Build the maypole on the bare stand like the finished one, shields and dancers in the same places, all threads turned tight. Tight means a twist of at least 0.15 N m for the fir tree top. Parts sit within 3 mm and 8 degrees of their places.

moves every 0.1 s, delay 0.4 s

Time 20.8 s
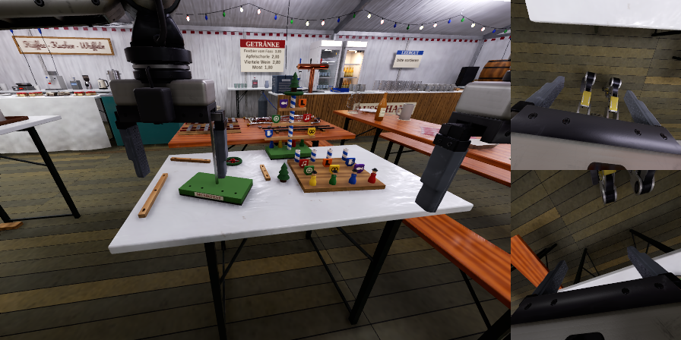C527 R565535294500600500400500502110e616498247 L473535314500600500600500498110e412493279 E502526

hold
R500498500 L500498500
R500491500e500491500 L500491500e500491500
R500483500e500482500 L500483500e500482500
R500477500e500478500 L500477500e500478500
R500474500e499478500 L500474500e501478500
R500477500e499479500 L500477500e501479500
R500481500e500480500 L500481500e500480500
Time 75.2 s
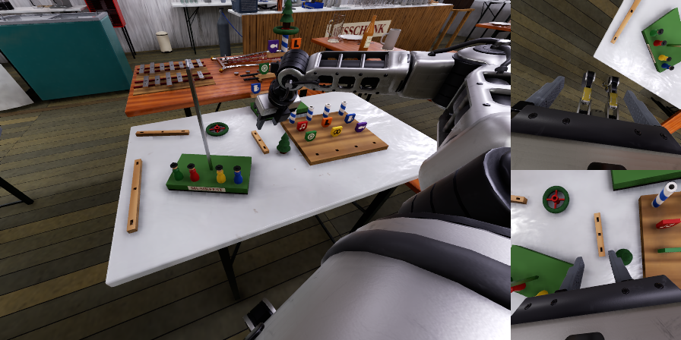C545 R513584386480586548591499541045e587529326 L424528279500600500579500561110e399486213 E462545

R530508542510508503500
R529508540510508503500
R525506535509507503500
R521504528508506502500
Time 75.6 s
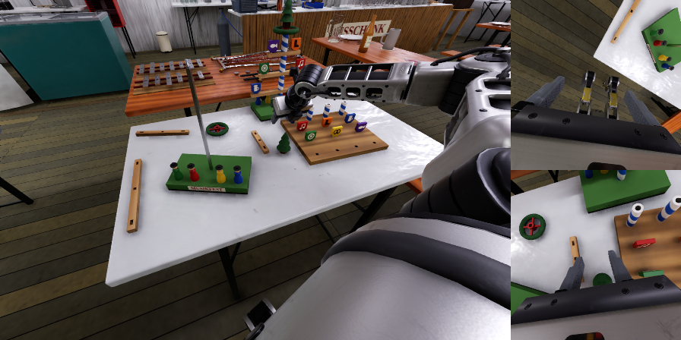C545 R526590404481577561595499531045e589531324 L424528279500600500579500561110e399486213 E462545

R515502520506505502500
R509502513504503501500
R505501508
R503500504501501500500
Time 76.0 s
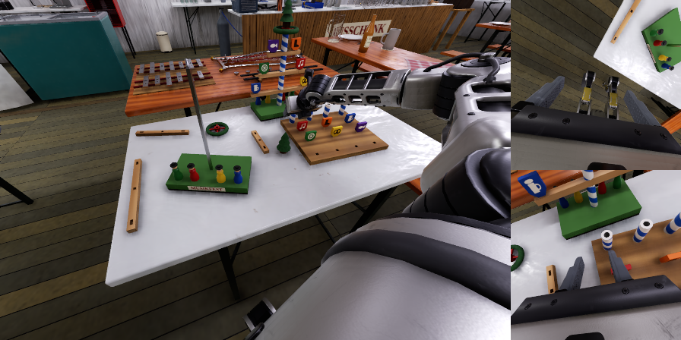C545 R538592420485568572598499521045e587533325 L424528279500600500579500561110e399486213 E462545

hold
R500500501
hold
hold
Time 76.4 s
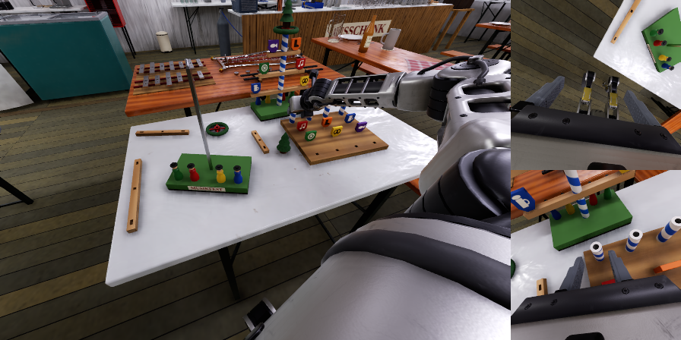C545 R541593424487565575598500518045e586533326 L424528279500600500579500561110e399486213 E462545

hold
R499503503
R499507508500500501500
R498512513
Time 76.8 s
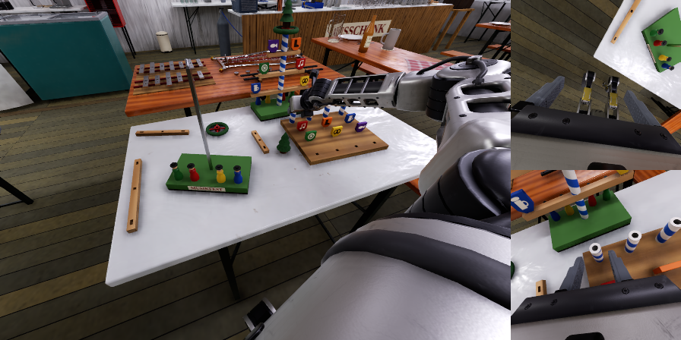C545 R541593424487565575598500517045e586533326 L424528279500600500579500561110e399486213 E462545

R498514516e481502512
R498512514501500500500
R498506510
R499505505500500500500
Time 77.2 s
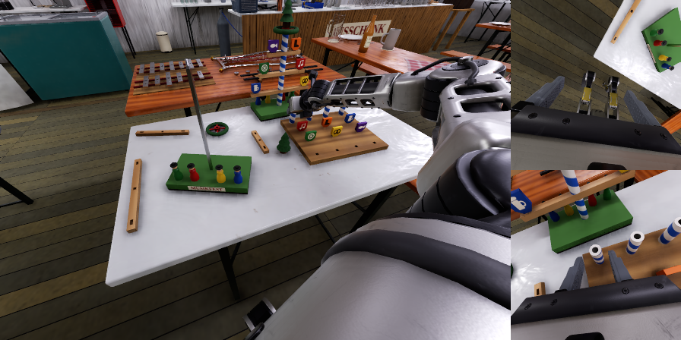C545 R540596427487565575599500517045e582534329 L424528279500600500579500561110e399486213 E462545

R499503503
hold
hold
R500500500500500500460
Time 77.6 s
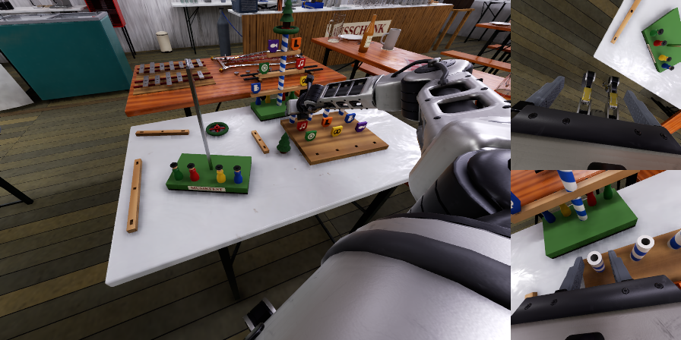C545 R539600432486564576598501517045e577535332 L424528279500600500579500561110e399486213 E462545

R500500500500500500460
R500500500500500500460
hold
hold
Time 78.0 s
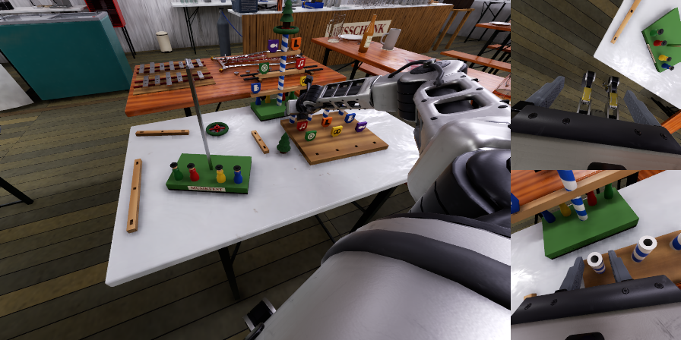C545 R539600432486564576598500517040e576536332 L424528279500600500579500561110e399486213 E462545

hold
hold
R501493500
R500485500
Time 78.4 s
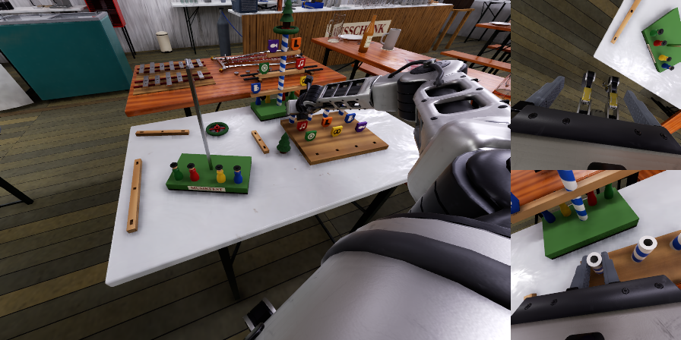C545 R539600432486564576598500517021e576536332 L424528279500600500579500561110e399486213 E462545

R496475497500498500500
R492468493500495500500
R483467485500491500500
R473469477500486500500
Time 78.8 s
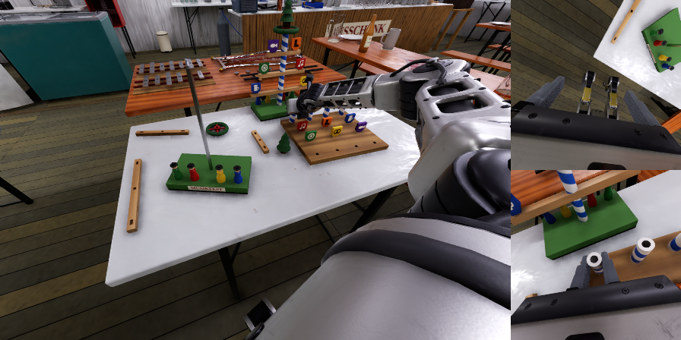C545 R539597432486564576598500517021e577535331 L424528279500600500579500561110e399486213 E462545

R468470472500482500500
R466469470500481500500
R465469469500480500500
R464469468500480500500
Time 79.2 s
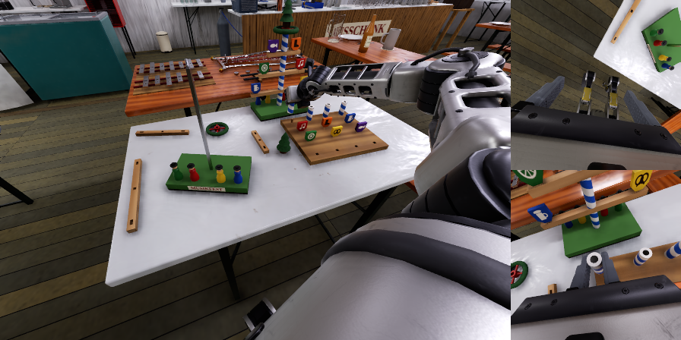C545 R532583426476564573595500531021e584531328 L424528279500600500579500561110e399486213 E462545

R465468469500480500500
R466467469500480500500e500493499
R466466469500480500500e498492501
R466465470500479500500e495491503
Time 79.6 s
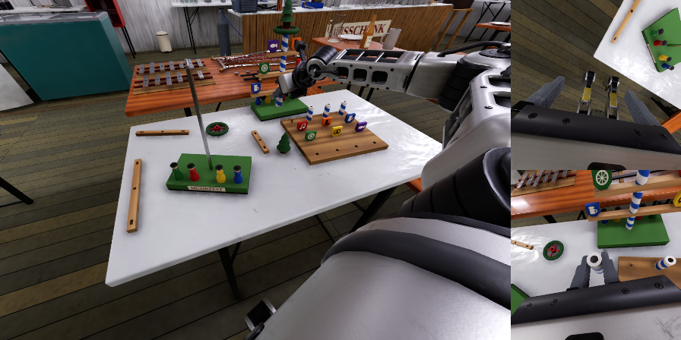C545 R517569412456564563582500557021e589529324 L424528279500600500579500561110e399486213 E462545

R467465470499479500500
R469465471499479500500
R469465471500479499500
R469463471500480499500
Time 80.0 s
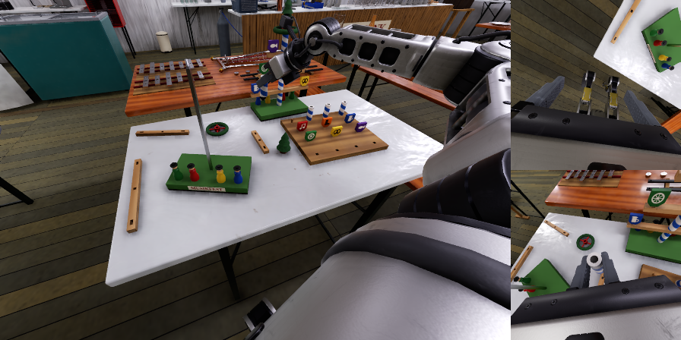C545 R502554398439564547560499580021e588526324 L424528279500600500579500561110e399486213 E462545

R470463471500479499500
R471464471500479500500
R470465470499478500500e472482510
R469467468499477499500e470480508
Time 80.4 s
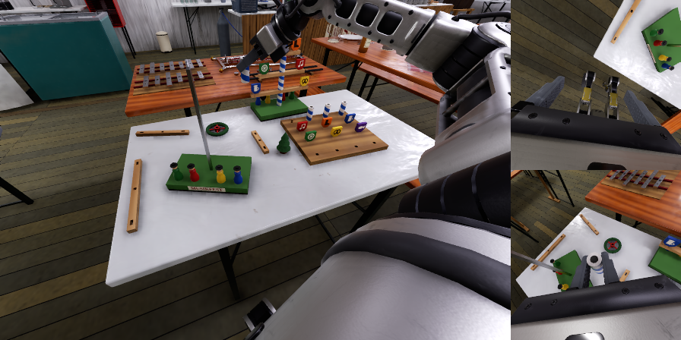C545 R488538385428565525533499595021e582521328 L424528279500600500579500561110e399486213 E462545

R469471465500477499500
R470476464500477500500
R473486467499478501500
R478495472499481501500
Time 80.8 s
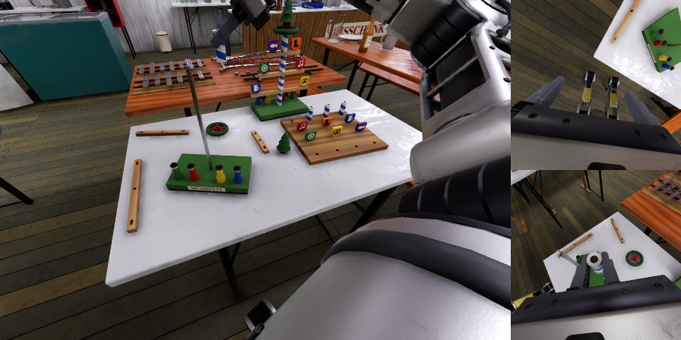C545 R475522372424566499499500600021e570513332 L424528279500600500579500561110e399486213 E462545

R485502479500487501500
R491504486500492501500
R495504491500495501500
R497503496500497500500
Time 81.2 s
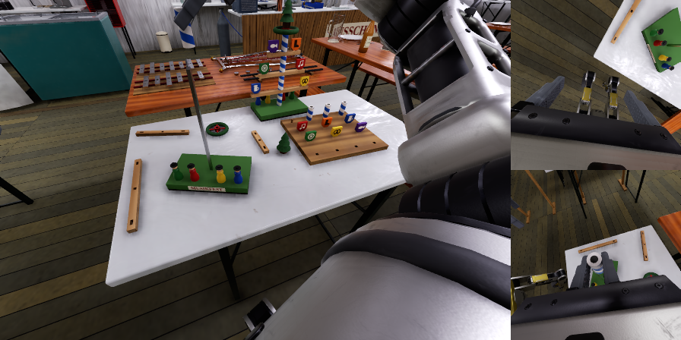C545 R463516357429565474466500594021e557510335 L424528279500600500579500561110e399486213 E462545

R499501499
hold
hold
hold
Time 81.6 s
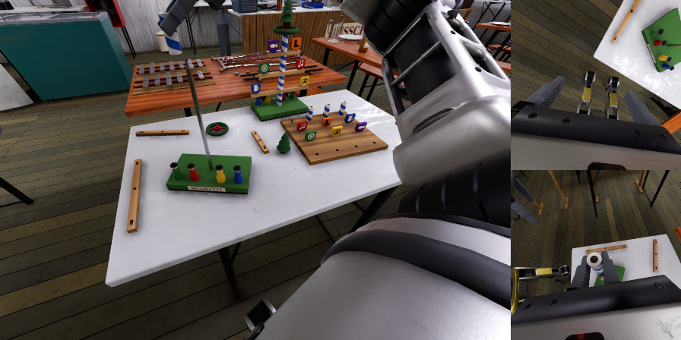C545 R460517352431564468457500590021e554511336 L424528279500600500579500561110e399486213 E462545

hold
R506501502499500501500
R511502504
R510506504
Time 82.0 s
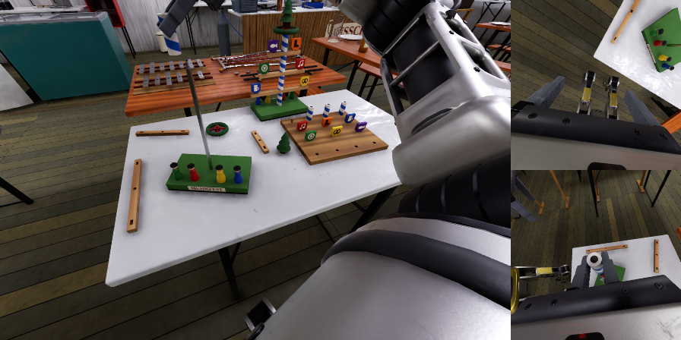C545 R460517352431565468457500590021e554511336 L424528279500600500579500561110e399486213 E462545

R506509503
R503512502
R501515500
R500525500
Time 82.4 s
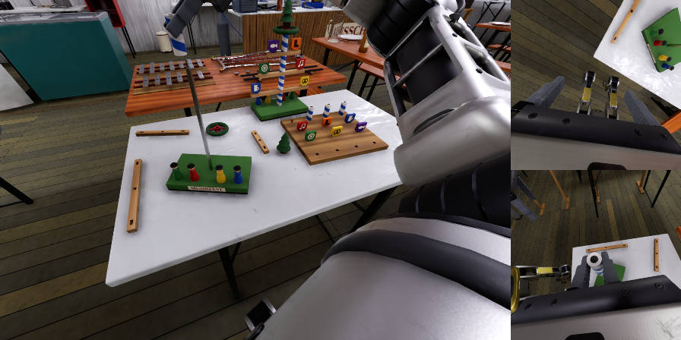C545 R463518354430564467458500591021e557512336 L424528279500600500579500561110e399486213 E462545

R500535500
R500542500e511515500
R500546500e511514499
R500548500
